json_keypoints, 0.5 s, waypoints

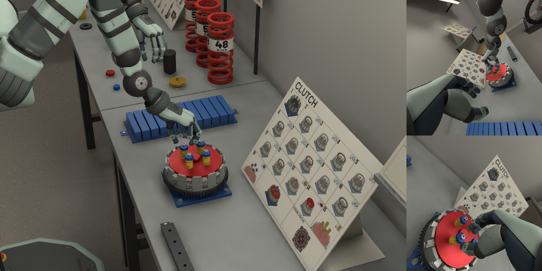R 471 -221 140, 5 -3 -100, 91 -41 5, 28, tips 13 19 104, 20 59 105, 5 59 105, -8 34 56. L 458 32 253, -5 -26 -96, -51 84 -20, 29, tips 13 -18 105, 20 -60 105, 5 -60 106, -8 -34 55. Base. Camera 95 -1469 1054, 27 78 -57, 94 -33 -1
{"right": {"points": [464.9, -218.1, 260.0, 448.8, -211.6, 138.8, 492.5, -231.3, 141.4], "thumb": [12.7, 18.8, 104.5], "index": [19.8, 59.4, 105.1], "middle": [4.9, 59.3, 104.7], "ring": [-8.2, 33.7, 55.7]}, "left": {"points": [463.4, 62.9, 368.7, 445.0, 52.4, 248.0, 470.0, 11.3, 257.8], "thumb": [12.6, -18.4, 104.7], "index": [20.3, -60.1, 105.2], "middle": [5.5, -60.2, 105.7], "ring": [-8.1, -33.6, 55.3]}, "base": [0.0, 0.0, 0.000]}

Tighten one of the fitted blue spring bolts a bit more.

{"right": {"points": [469.8, -261.2, 251.8, 446.6, -261.6, 131.6, 494.4, -262.2, 131.9], "thumb": [12.6, 19.1, 104.4], "index": [19.6, 59.1, 105.1], "middle": [4.9, 59.2, 104.8], "ring": [-8.2, 34.2, 55.5]}, "left": {"points": [463.6, 60.6, 368.6, 445.4, 50.1, 247.9, 470.3, 9.1, 257.7], "thumb": [12.7, -18.2, 104.7], "middle": [5.5, -60.3, 105.7], "ring": [-8.1, -33.8, 54.6]}, "base": [-0.3, 0.2, 0.000]}
